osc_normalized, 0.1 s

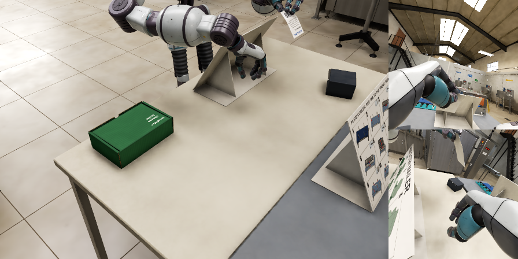R 701 -197 963, -14 9 -99, 41 91 3, 18, tips 21 38 153, 30 77 155, 6 77 155. L 656 14 1157, 76 -55 -35, -62 -44 -65, 0, tips 21 -51 152, 30 -64 154, 6 -73 153. Base. Camera 1546 -1001 1618, -65 42 -63, 55 84 0

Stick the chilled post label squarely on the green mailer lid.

[0.000, 0.000, 0.000, 0.000, 0.000, 0.000, 0.69, 0.000, 0.000, 0.000, 0.000, 0.000, 0.000, 0.000, 0.000, 0.000, 0.000, 0.000, 0.000, 0.000, 0.000, 0.000, 1.00, 0.000, 0.000, 0.000, 0.000, 0.000, 0.000, 0.000, 0.000, 0.000, 0.000, -0.012, 0.000]
